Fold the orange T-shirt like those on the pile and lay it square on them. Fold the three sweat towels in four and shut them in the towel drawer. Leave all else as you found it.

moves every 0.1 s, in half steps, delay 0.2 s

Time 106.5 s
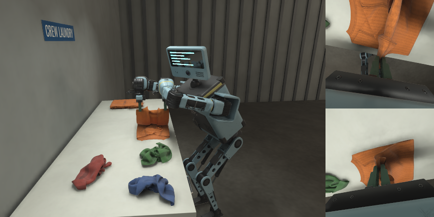C518 R453633654500600504494496600008e466595725 L502632656501600504494496600007e516592579

R501530473525500502500e501474435 L503532473525500502500
R501532473525500502500e504474432 L500532475525500500500
R502534475525500502500e506480432 L500532475525500500500
R501534477523500501500e509482431 L502534475525500502500
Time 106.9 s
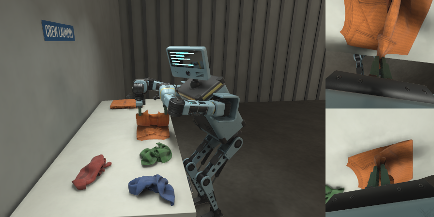C518 R453639648499597522494478597008e466590711 L503639650499598522494478597006e519602564

R501536479523500501500e511488436 L503536478523500501500
R500536481522500503500e514490435 L503536480521500501500
R502536482520500503500e514498435 L500536481521500501500
R502538482520500503500e513510437 L499538483521500501500
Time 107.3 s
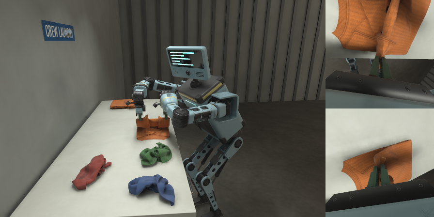C518 R453647643498592539494461592007e468587696 L503647645498592539494461592006e526614552

R501540484521500501500 L501538484521500501500
R501538485521500501500 L501538484522498503500
R501540485522498503500 L501540484522500503500
R501540485522498503500 L501540485521500501500
